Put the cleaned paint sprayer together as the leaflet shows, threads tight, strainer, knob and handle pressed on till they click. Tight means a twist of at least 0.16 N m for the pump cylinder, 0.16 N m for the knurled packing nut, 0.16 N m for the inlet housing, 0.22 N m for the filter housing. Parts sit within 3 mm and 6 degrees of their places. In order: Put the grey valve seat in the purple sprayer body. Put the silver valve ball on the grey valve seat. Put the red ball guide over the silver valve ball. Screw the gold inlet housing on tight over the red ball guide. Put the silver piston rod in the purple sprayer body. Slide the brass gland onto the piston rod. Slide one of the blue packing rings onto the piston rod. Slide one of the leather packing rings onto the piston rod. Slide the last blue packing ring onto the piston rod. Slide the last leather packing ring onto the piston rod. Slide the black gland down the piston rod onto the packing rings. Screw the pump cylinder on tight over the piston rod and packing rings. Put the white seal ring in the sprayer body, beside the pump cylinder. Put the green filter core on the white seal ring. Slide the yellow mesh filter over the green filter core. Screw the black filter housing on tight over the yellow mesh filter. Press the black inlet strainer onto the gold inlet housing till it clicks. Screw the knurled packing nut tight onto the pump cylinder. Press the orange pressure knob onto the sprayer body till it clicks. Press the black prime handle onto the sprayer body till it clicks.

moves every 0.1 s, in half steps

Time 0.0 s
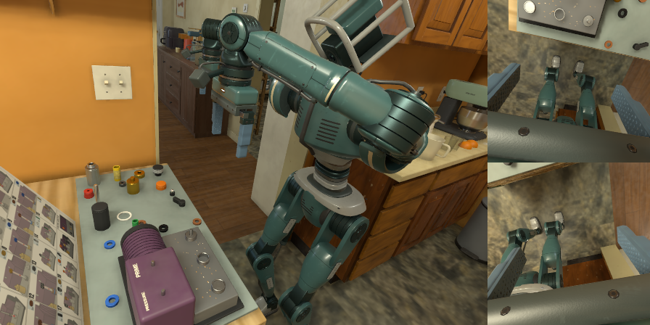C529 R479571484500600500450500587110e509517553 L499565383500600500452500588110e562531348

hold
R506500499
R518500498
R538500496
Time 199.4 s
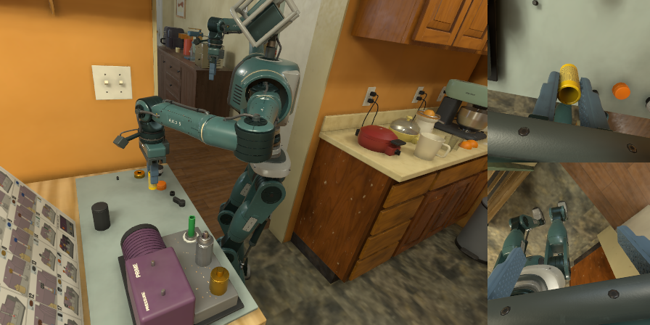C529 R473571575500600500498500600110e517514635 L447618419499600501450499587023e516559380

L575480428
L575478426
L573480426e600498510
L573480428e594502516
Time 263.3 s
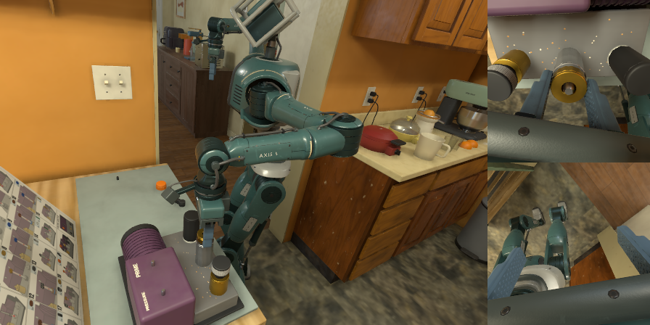C529 R473571575500600500498500600110e517514635 L492620367500600500485500599039e563555391

L498500500500620502500
L498500500500618502500e500504500
L498500502500618500500
L498500502500618500500
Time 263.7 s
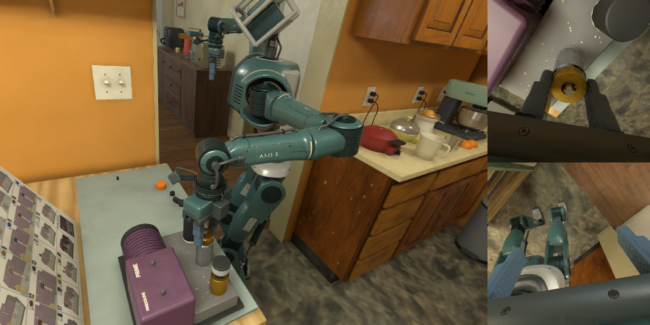C529 R473571575500600500498500600110e517514635 L492620367500600500557500582039e563555391

L498500502502620500500e500500500
L498500502502620500500
L498500502500620500500e500504500
L498500502500618500500
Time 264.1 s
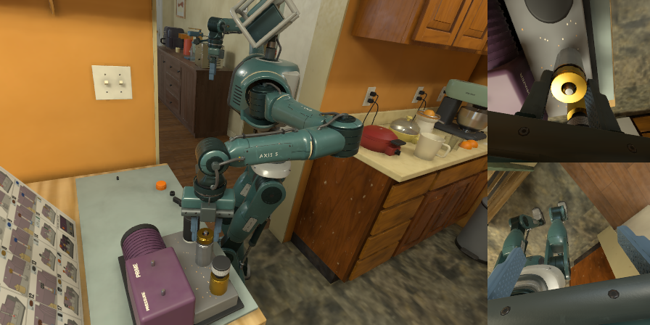C529 R473571575500600500498500600110e517514635 L492620367500600500600500498039e563555391

L498500502500618500500e502506500
L498500502500614500500
L498500502500586500500
L500500502500554500500
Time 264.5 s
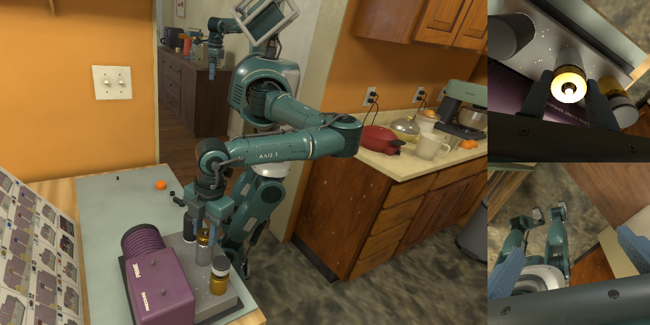C529 R473571575500600500498500600110e517514635 L492620367500600500575500434039e563555391

L500498502500526500500
hold
L500498502500502500500
hold
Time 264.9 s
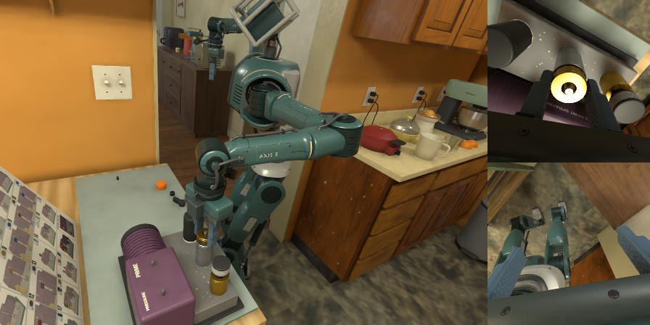C529 R473571575500600500498500600110e517514635 L492620367500600500570500428039e563555391

hold
L500498502500500500515
L500498502500500500508
hold
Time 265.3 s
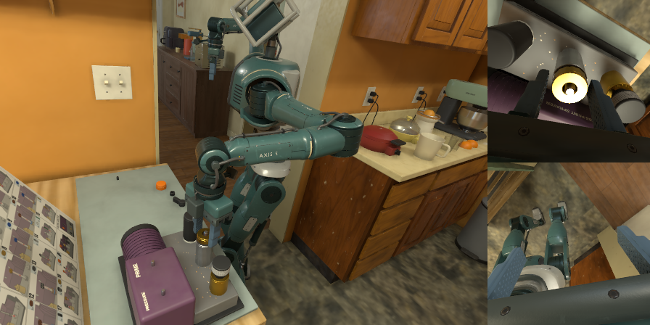C529 R473571575500600500498500600110e517514635 L492620368500600500569500428047e563555391

hold
L500502500500490500500
L500502500500450500500e500506500
L500500500502408500500
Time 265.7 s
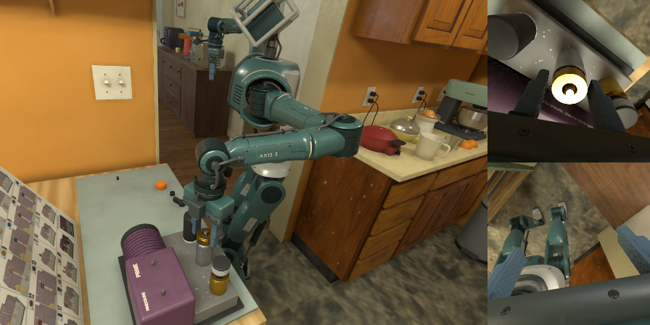C529 R473571575500600500498500600110e517514635 L492620368500600500585500447047e563555391

L500498500502386500500
L500500500500382500500e500500500
L500502500500382498500
L500500500500382498500e502504500
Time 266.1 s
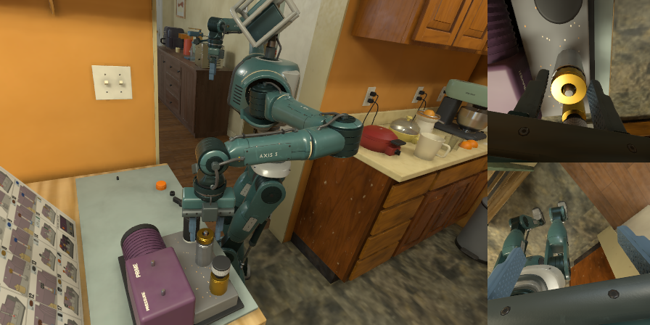C529 R473571575500600500498500600110e517514635 L492620368500600500596500529047e563555391

L500500498500382500500
L500500500500380500500
L500500500500380500500e500500500
L500500500500382500500
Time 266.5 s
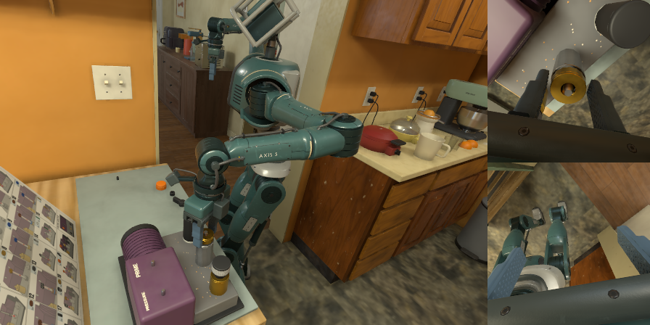C529 R473571575500600500498500600110e517514635 L492620367500600500540500592047e563555391

L500500500500382500500
L500500500500382500500e500498500
L500500500500382500500
L500500500502382500500e500502500
